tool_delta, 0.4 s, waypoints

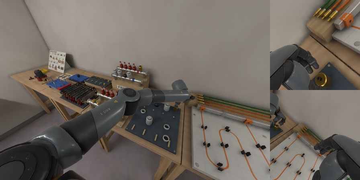R 470 173 101, 0 100 -1, 38 1 93, 96, tips 17 -13 122, 29 106 123, 6 107 125, -18 107 121. L 331 505 511, -7 99 -8, -60 -11 -79, 41, tips 17 -18 124, 26 -75 124, 6 -75 124, -13 -40 67. Base. Head 22 36. Camera 577, 0 58 81, 100 0 0

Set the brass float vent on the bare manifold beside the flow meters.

R500500500 L500498524500500500499t500500500i500500500m500499500r500499499 B500500500
